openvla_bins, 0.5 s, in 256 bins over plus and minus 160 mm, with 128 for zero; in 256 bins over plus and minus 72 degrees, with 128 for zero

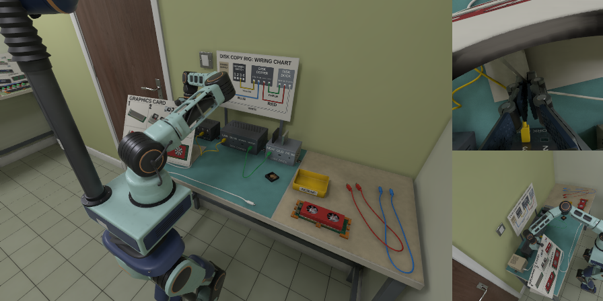R -197 -89 1202, -8 94 32, -93 -19 32, 2. Base. Camera 1527, -2 -83 -56

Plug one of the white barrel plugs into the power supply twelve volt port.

132 131 124 129 129 129 0 128 128 128
